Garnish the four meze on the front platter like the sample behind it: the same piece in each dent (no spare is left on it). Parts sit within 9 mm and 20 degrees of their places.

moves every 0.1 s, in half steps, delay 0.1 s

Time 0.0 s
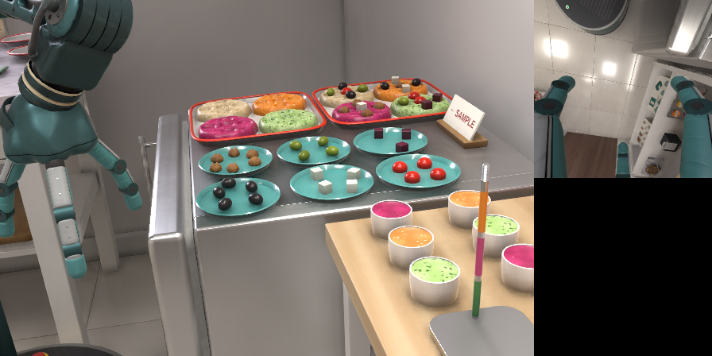C524 R440579402500600500598500482148t500416653i573542653m427542653e415506446

hold
R508498503500496498500t500506500i495497500m505497500
R519492506500490496500t500512500i490494500m510494500
R538488516501478494500t500511500i490494500m510494500
R559486531503466490500t500509500i491495500m509495500
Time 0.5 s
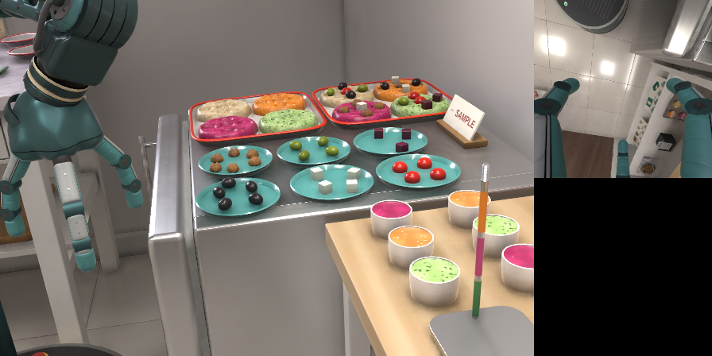C524 R445578403503600501599498490130t500426653i564537653m436537653e416506448

R579486547505452489500t500506500i491495500m509495500
R592486556505442487500t500505500i491495500m509495500
R596486565505438487500t500505500i491495500m509495500
R593486570505436487500t500507500i491495500m509495500
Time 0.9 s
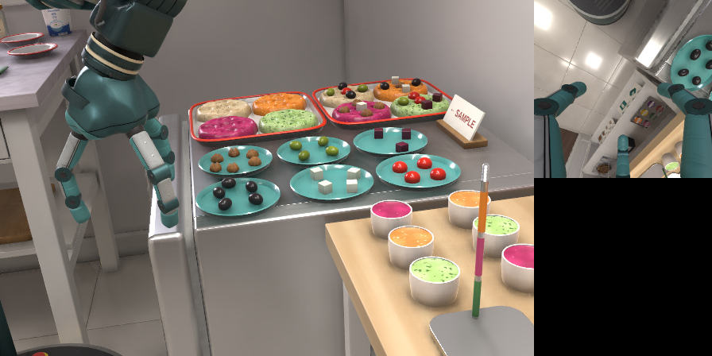C524 R463575415510599507595488529110t500434653i553531653m447531653e422507456

R591486574505436489500t500508500i491495500m509495500
R584486578503436488500t500508500i490494500m510494500
R580486581503434490500t500508500i490494500m510494500
R573488584501434492500t500508500i490494500m510494500
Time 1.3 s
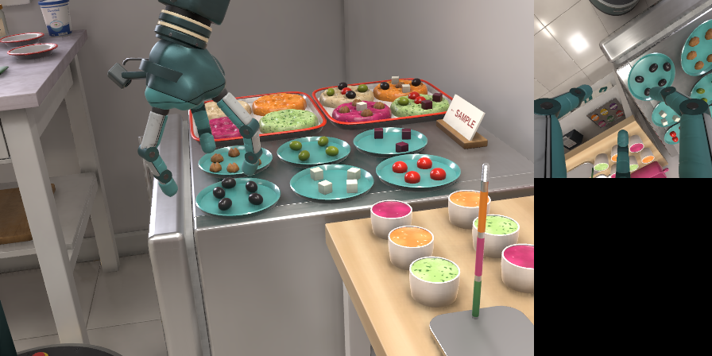C524 R481572432512598516570480569086t500443653i542524653m458524653e428507465

R571488586501434492500t500508500i490494500m510494500
R565490589499434494500t500508500i489494500m511494500
R559490589497434494500t500511500i489494500m511494500
R557490591496434496500t500512500i489493500m511493500
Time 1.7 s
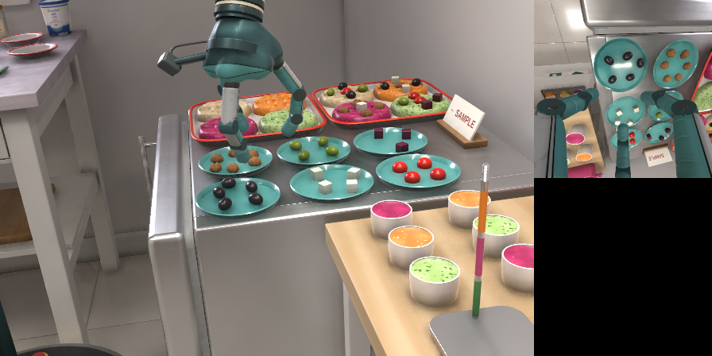C524 R495570450507598520528479594060t500454653i530517653m470517653e433507476

R550492592494434495500t500513500i489493500m511493500
R548492594492434495500t500513499i494497499m506497499
R544494595490434495500t500513499i494497499m506497499
R544492595490436495500t500513500
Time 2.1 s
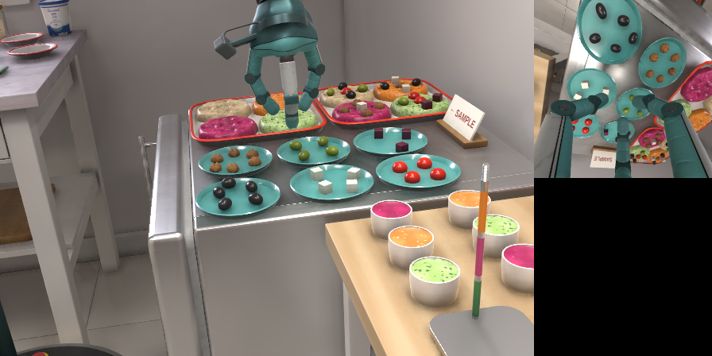C524 R505568470501599516480484597035t500471652i520512652m480512652e436506488

R540494595489436495500t500503499i493496498m507496498
R538494597487436495500t500510495i483490492m517490492
R532494590487440495500t500501500i500500501m500500501
R526496579487448495500t500508498i495497497m505497497
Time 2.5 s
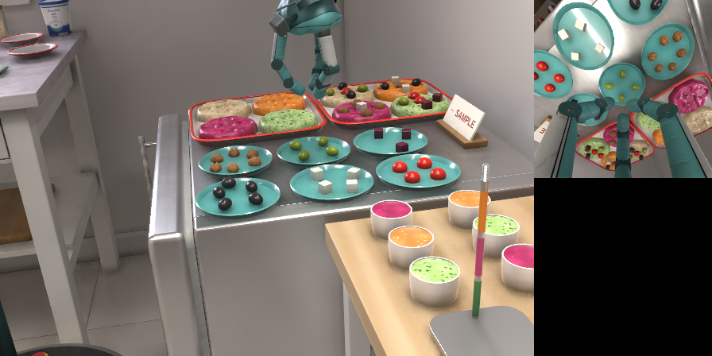C524 R513567490498600506438494578010t500481650i509505648m491505648e437506499

R520500560490462495500t500496503i509505504m491505504
R512504540494476497500t500499501i503501501m497501501
R506504519496488498500t500497502i507504503m494504503
R501504506t500500501
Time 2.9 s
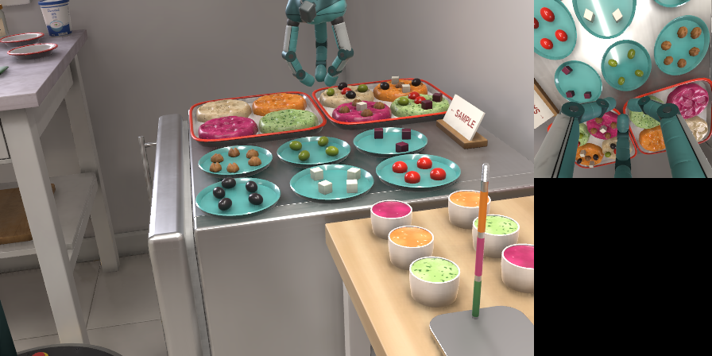C524 R516567499500600500423500564021t500479652i515509651m485509651e437506504

R500502502500498500500
R500500500
hold
hold
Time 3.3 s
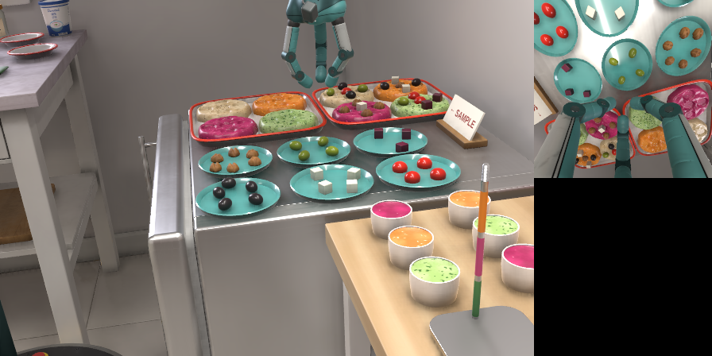C524 R516567499500600500423500563025t500479653i518510652m483510652e437506504

B500500497
B500500490
B500500479
R500500498 B500500467
R500500496 B500500457
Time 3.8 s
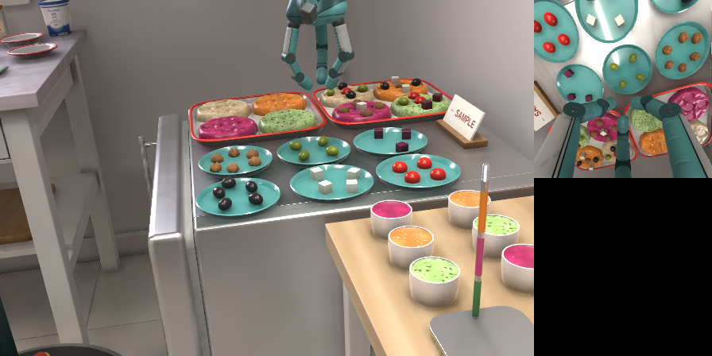C524 R516567493500600500425500566025t500479653i518510652m482510652e437506500

B500500448
B500500440
R498500498 B500500434
R498500498500502500500 B500500428
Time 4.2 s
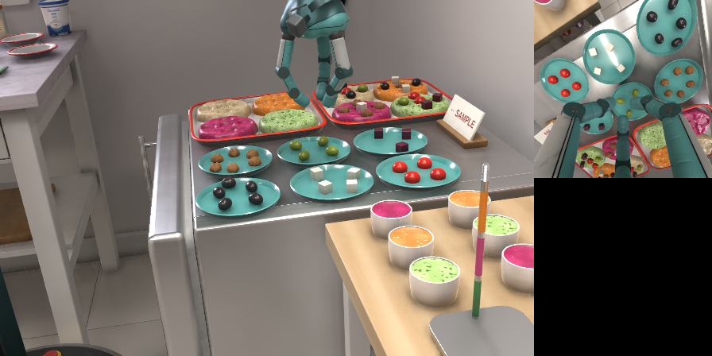C524 R512567466500600500437500577025t500479653i518510652m482510652e435506484

B500500423
R500498498 B500500419
B500500418
B500500418
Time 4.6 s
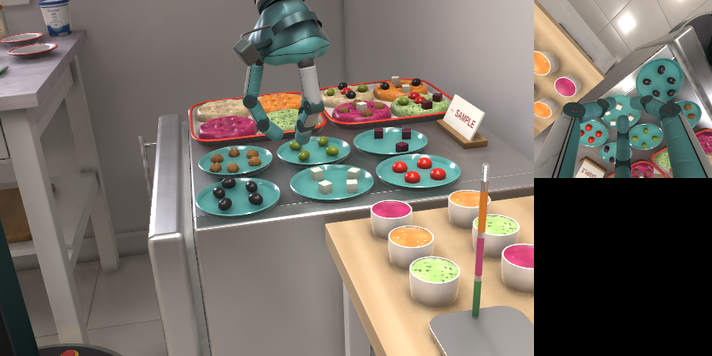C524 R500567429500600500457500590025t500479653i518510652m482510652e429506464

B500500419
B500500421
B500500425
B500500431
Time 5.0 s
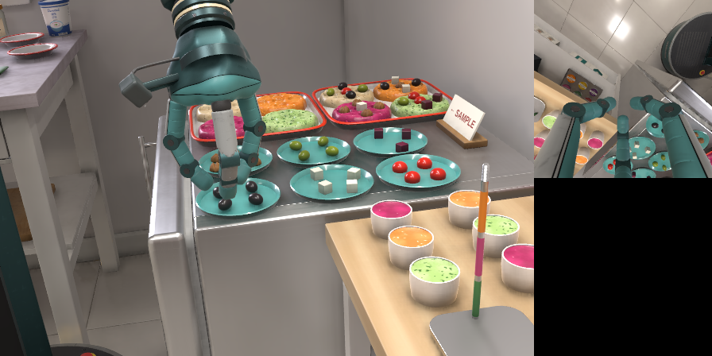C524 R478567395500600500479500598025t500479653i518510652m482510652e418506446

B500500438
R501500502 B500500445
B500500454
B500500463
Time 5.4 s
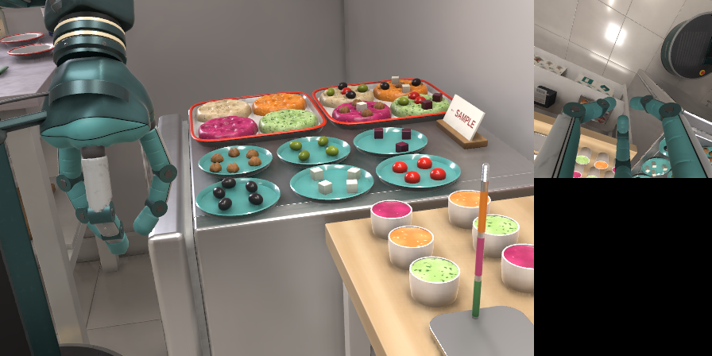C524 R457567374500600500497500600025t500479653i518510652m482510652e408506435

R501500501 B500500474
R503500503 B500500484
R504500504500498500500 B502500494
R503500503 B509500500
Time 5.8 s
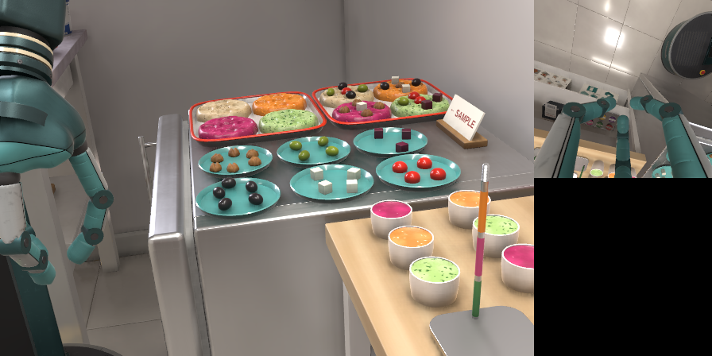C524 R449567366500600500504500600025t500479653i518510652m482510652e405506432

B522500501
B537500501
B549500500
B557500500
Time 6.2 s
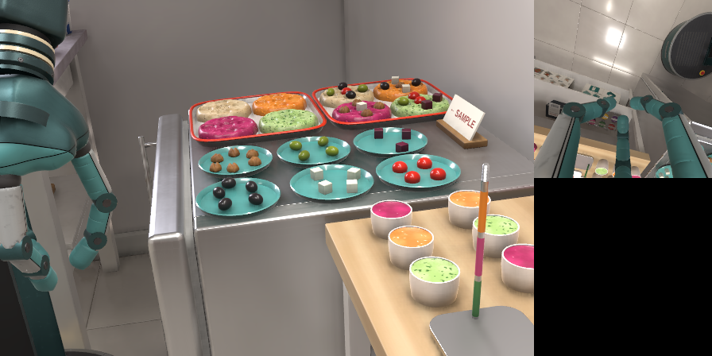C524 R454566358500600500503500600025t500479653i518510652m482510652e411506420

B561500500
B562500500
B560500500
B554500500
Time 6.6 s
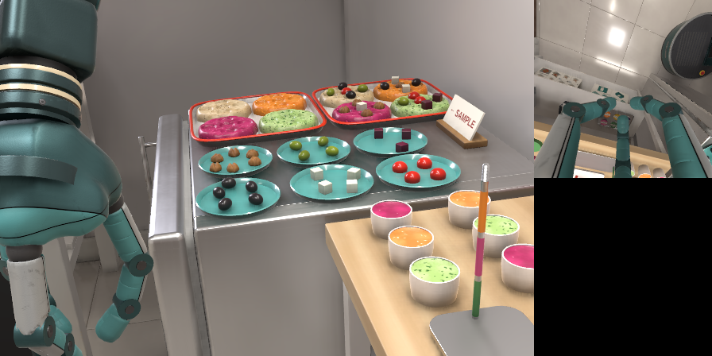C524 R466568334500600500503500600025t500479653i518510652m482510652e423506397

B544500500
B532500500
B518500500
B506500502
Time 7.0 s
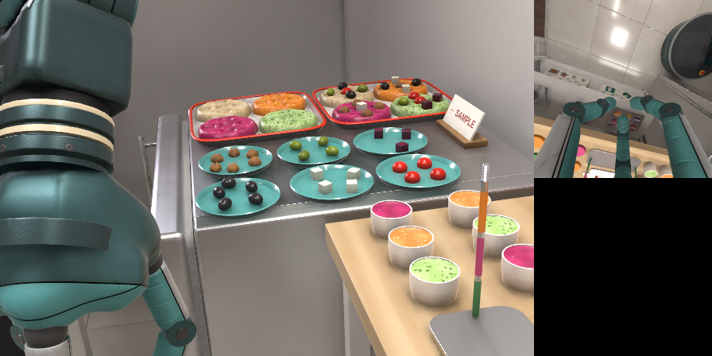C524 R474568318499600501503499600025t500479653i518510652m482510652e430506384

B500500508
B499500518
B499500528
R506504497 B500500538
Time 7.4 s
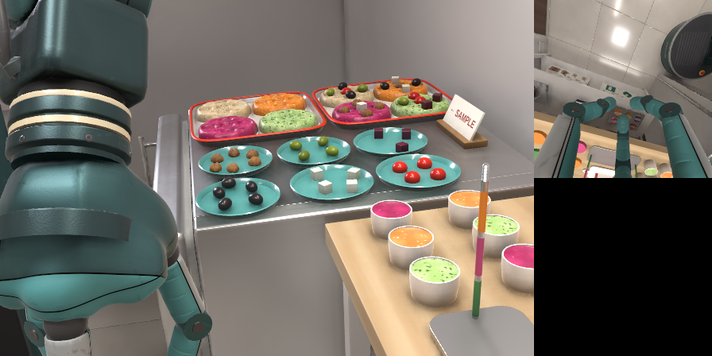C524 R478567322500600500499500600025t500479653i518510652m482510652e433506387

B500500547
B500500555
B500500562
R499496506 B500500568
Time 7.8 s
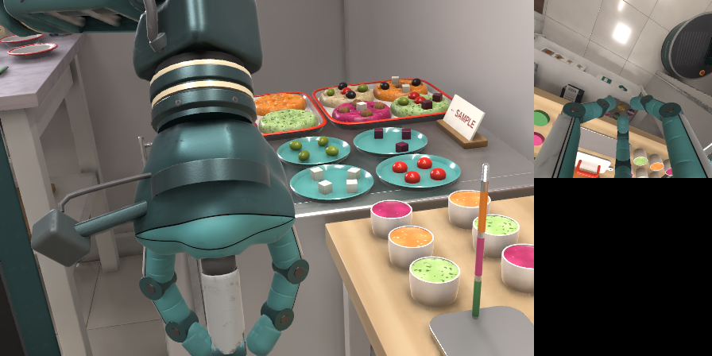C524 R496568338500600500485500599025t500479653i518510652m482510652e442506397

B500500574
B500500577
B500500580
B500500583
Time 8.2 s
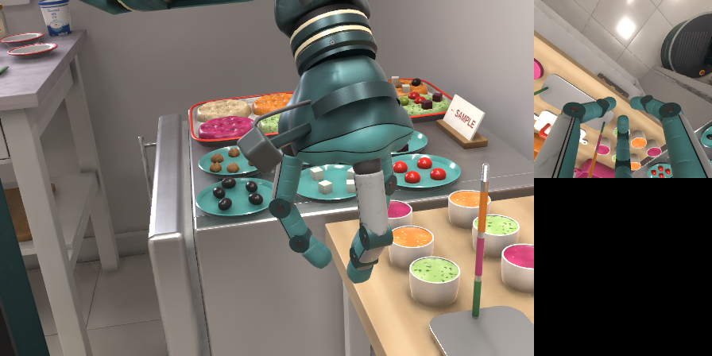C524 R518567369500600500464500593025t500479653i518510652m482510652e453506414

B500500584
B500500582
B500500580
B500500577
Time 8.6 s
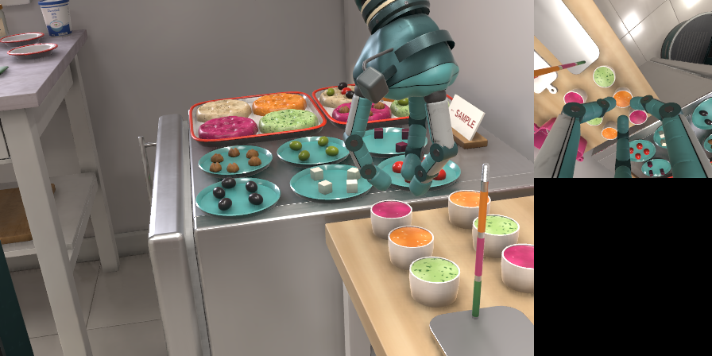C524 R534567407500600500442500582025t500479653i518510652m482510652e460506435

B500500573
B500500567
B500500561
B500500553
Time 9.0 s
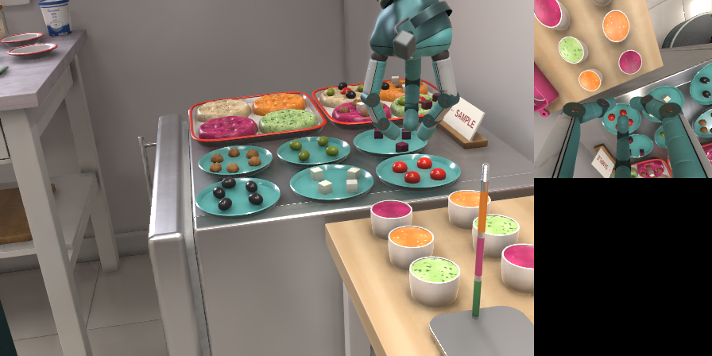C524 R541567441500600500427500568025t500479653i518510652m482510652e462506453

R500500498 B500500545
B500500536
R501500496 B500500526
B500500516
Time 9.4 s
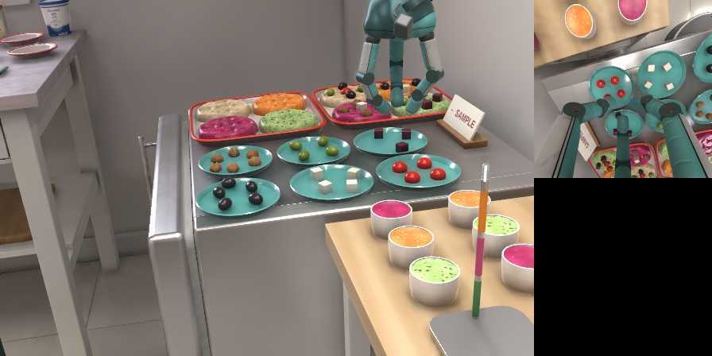C524 R541567463500600500419500558025t500479653i518510652m482510652e462506463

R499500496 B500500507
hold
hold
hold
